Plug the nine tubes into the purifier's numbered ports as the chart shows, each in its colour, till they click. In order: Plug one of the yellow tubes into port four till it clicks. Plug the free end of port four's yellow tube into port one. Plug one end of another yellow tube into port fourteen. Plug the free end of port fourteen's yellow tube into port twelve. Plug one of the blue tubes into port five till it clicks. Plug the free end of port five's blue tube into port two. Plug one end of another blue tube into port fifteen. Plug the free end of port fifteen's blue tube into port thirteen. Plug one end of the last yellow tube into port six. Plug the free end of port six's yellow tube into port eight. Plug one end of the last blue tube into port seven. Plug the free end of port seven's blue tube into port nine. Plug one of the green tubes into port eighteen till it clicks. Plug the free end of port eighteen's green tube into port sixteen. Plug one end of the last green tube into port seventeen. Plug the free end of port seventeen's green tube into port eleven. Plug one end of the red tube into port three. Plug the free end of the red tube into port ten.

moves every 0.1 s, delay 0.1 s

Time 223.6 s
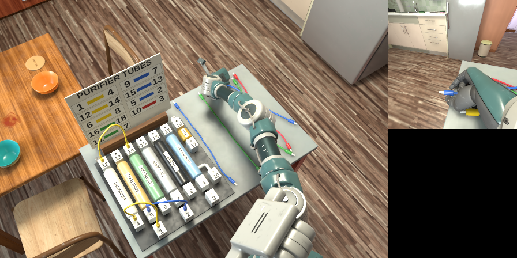C560 R521821506469581550585500553008t515531624i516564625m506544574r490540566l478539560e550745402

hold
hold
Rt500504500i500495500
hold
Ri500495500
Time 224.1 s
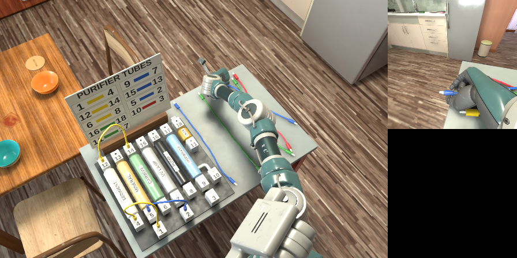C560 R521820506469581550585500553004t515533624i516560626m506544574r490540566l478539560e550745402

Rt500503500i501494500
Rt500507498i501491497m500500499r500500499l500500499
Rt501517494i503483493m500500497r500500497l501500497
Rt503525489i505476488
Rt503524490i504478490m500500497r500500497
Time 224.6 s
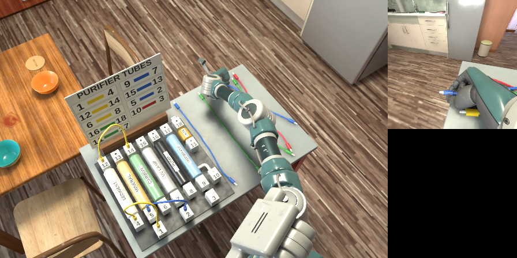C560 R521820506469581550585500553000t515535624i516557625m506544572r490540563l479539557e550745402

Rt503525490i505477489m500500497r500500497l501500498
Rt503524490m500500497l500500498
Rm500500497r500500497l500500498
Rm500500497r500500497l500500498
hold
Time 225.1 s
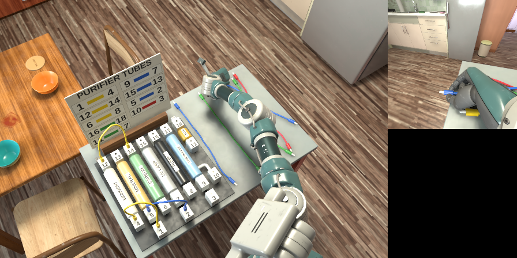C560 R521820506469581550585500553000t515535624i516557625m506544568r490540560l479539554e550745402

R502497497t504529487i506472486m500500497r500501498l500501498
R503491495500503501500t506540478i509462476m500500497
R504484494500507503500t506541477i509461475l500501498
R505475492500511506500t506542476i509460474m500501498r500501499
R507471490499515508500t506541476l500501499
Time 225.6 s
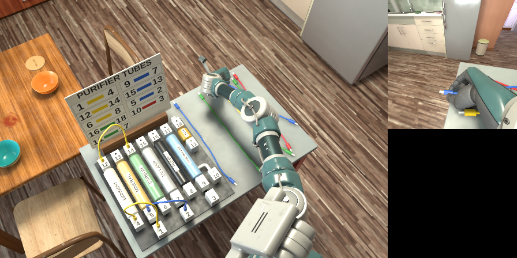C560 R522815504470580552589503546000t515536624i516557625m506545564r490541557l478541552e554740403

R507469488499516510500
R505470488498517511500m500500499r499501499
R504472487498517511500
R502474486497516512500
R500475485497515512500
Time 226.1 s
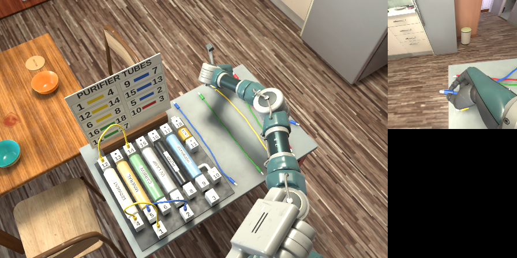C560 R524801499472576558596522518000t515537623i516558625m506545563r490542556l478541551e562732405

R500476484497515512500
R498478483497515513500
R497479483496514514500
R496480482496514514500
R494481481495513514500
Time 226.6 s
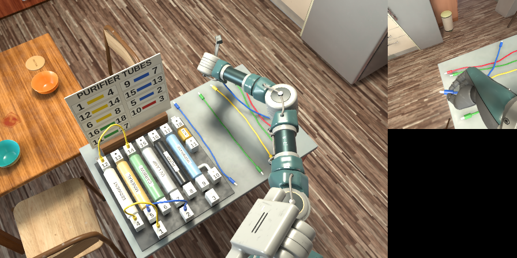C560 R523790492470573561590544492000t515537623i516558625m506545563r490542556l478541551e569727404

R493483479495513514500
R492484478494512515500
R490485477494511515500
R488485477493511515500
R487487476493510515500
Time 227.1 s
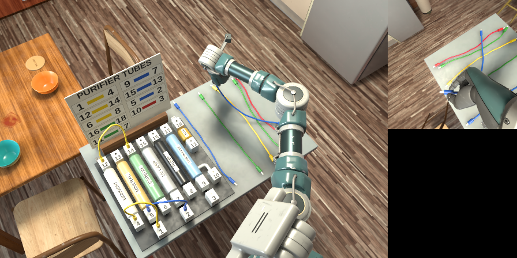C560 R518782481464571561572563469000t515537623i516558625m506545563r490542556l478541551e575725403

R486488476492510516500
R485489475491509516500
R483490474491508516500
R481492472490507516500i509458472r500501499
R480494472490507516500
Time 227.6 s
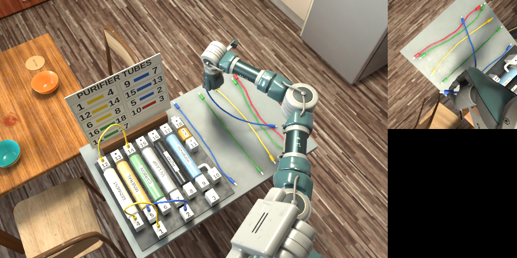C560 R509777469454568557546573450000t515537623i516558625m506545563r490542556l478541551e581725402

R479495472489507515500
R478496472488506514500
R476496471487505514500
R475497471486505514500
R474499471486505514500
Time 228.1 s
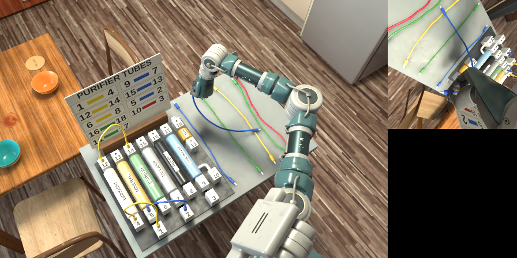C560 R497775455443567548522569431000t514537623i516558625m506545563r490543556l478542551e583726402

R473501471486505513500
R472502471485504513500
R471503470484503512500
R470505471483503511500e490500503
R469506472483503510500
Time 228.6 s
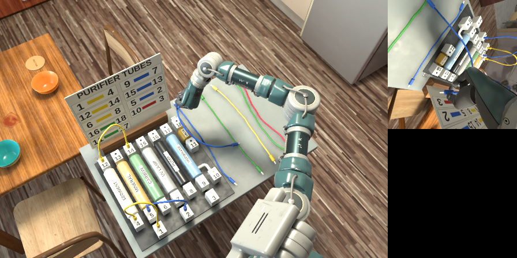C560 R482777440432565535503550413000t514537623i516558625m506545563r490543556l478542551e581727402

R469507473483503510500
R469509473483503509500
R469511474482503508500
R468512475481503507500
R467515476481503506500
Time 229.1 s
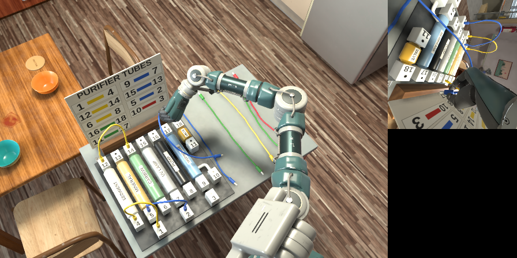C560 R466782427425563519492520402000t514537623i516558625m506545563r490543556l478542551e572731404

R467517477481503505500
R468522479481502504500e469518499
R471525482482502504500
R477526487485502503500
R484524492489502501500
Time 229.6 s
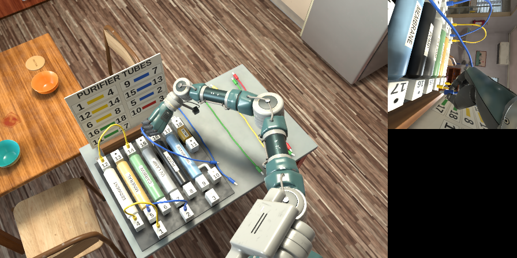C560 R450793417421561502488488401000t514537623i516558625m506545563r490543556l478542551e557741403

R492515496494501500500
hold
hold
R501499498
hold
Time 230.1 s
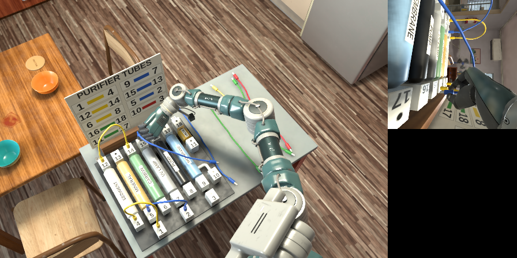C560 R448797417421561500487483402000t514537623i516558625m506545563r490543556l478542551e553744403

hold
hold
hold
R500499500
hold
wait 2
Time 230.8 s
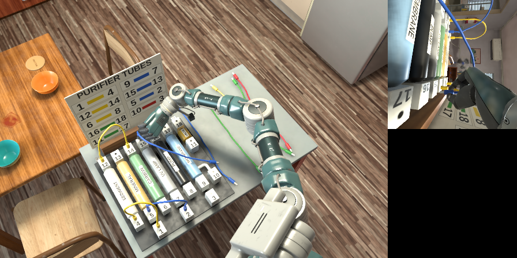C560 R448798417421561500487483402000t514537623i516558625m506545563r490543556l478542551e553744402

R501503500499500497500
R501507501498500494500
R501508501498500495500
R500506499
R501505499500500499500
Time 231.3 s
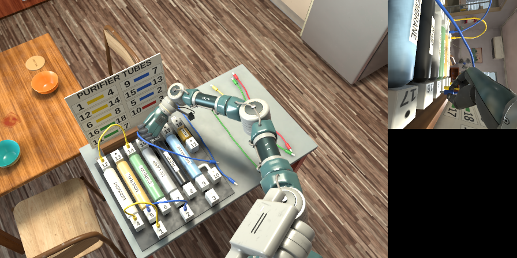C560 R448801418424566498486481403000t514537623i516558625m506545563r490543556l478542551e550745402

R501505498
hold
hold
hold
hold
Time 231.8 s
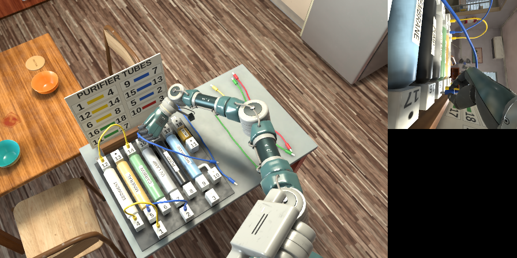C560 R448801417425566498486481403000t512539622i516559626m506545563r490543556l478542551e549745402

hold
hold
hold
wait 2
R500500499
R500498498
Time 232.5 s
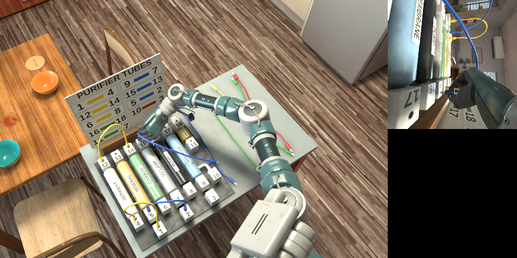C560 R448801417425566498486481403000t512539622i516560626m506545563r490543556l478542551e549745402

R501498498
R501498497
R501499497
R501501498
R501503499
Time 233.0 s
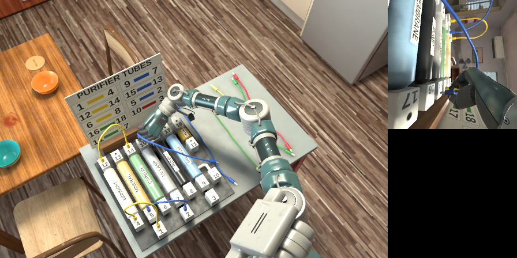C560 R448801417425566498486481403000t513539622i516560626m506545563r490543556l478542551e550745402

R501504498
hold
R500502499
hold
hold
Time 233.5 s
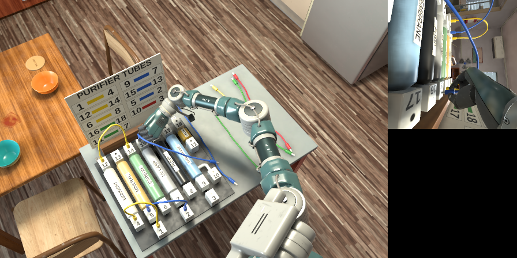C560 R448802417425566498486481403000t512539622i516560626m506545563r490543556l478542551e549745402

hold
hold
hold
hold
R501501501494500501500
R502502504489500502500
